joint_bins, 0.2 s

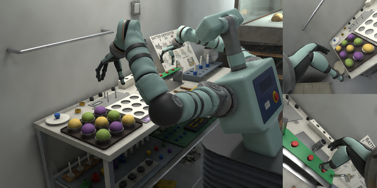R joints 94 75 -46 101 100 -98 75, 641 -247 152, 5 0 -100, 100 6 4, 57, tips 13 4 105, 20 74 106, 5 74 105. L joints 132 123 -68 116 140 -114 67, 419 422 272, 0 0 -100, -100 -9 0, 81, tips 13 10 103, 18 -89 104, 3 -90 105. Torso joints 90. Base. Camera -279 1090 592, 60 -71 -37, -77 -63 -4

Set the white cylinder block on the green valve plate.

129 125 127 126 127 127 128 181 128 128 128 128 128 128 128 128 128 128 128 125 126 126 131 125 255 128 128 128 128 128 128 128 128 128 128 133 133 128
